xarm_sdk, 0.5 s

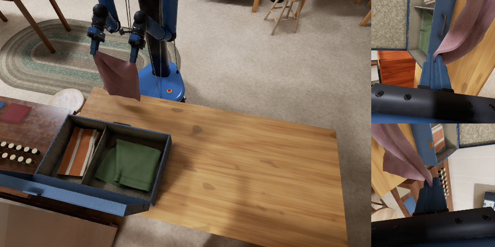R 512 -92 305, 85 0 -53, 53 0 85, 3. L 509 136 300, 85 0 -53, -53 -1 -85, 3. Base. Camera 1273 640 1170, -46 -13 -88, -25 97 -1
right.set_servo_cartesian([511.9, -91.9, 305.0, 122.2, 0.1, 90.1])
right.set_gripper_position(24)
left.set_servo_cartesian([509.2, 136.4, 300.3, -121.8, -0.4, -90.1])
left.set_gripper_position(23)
base.move(0.0, 0.0, 0.0)

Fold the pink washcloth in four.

right.set_servo_cartesian([513.7, -99.6, 303.2, 122.1, -0.4, 90.0])
right.set_gripper_position(0)
left.set_servo_cartesian([510.9, 128.8, 300.9, -121.6, -0.1, -90.0])
left.set_gripper_position(2)
base.move(-35.3, 5.2, 0.5)
